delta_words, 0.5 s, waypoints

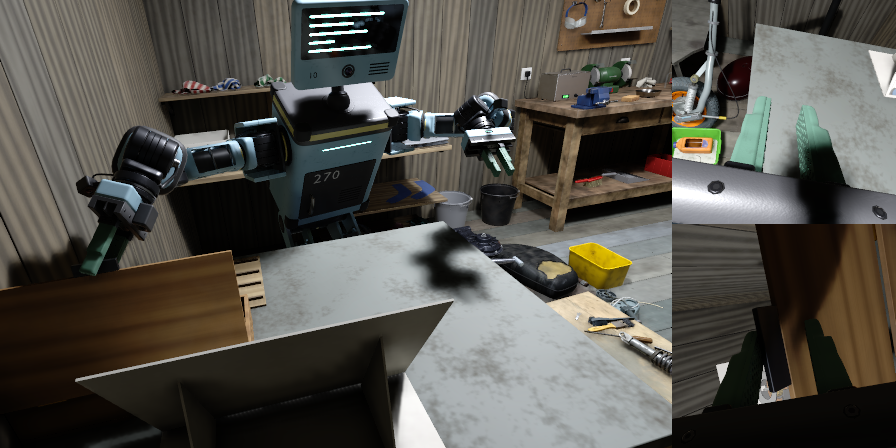R -368 278 497, -23 63 -75, -18 73 66, 33. L 364 294 881, 10 47 -87, -99 -1 -12, 22. Base. Camera 558, -3 42 91, 100 7 0

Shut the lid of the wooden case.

R left 9 down 5 away 36 tipaway 1 ccw 2 tipright 2 close 5 L right 0 B500500500
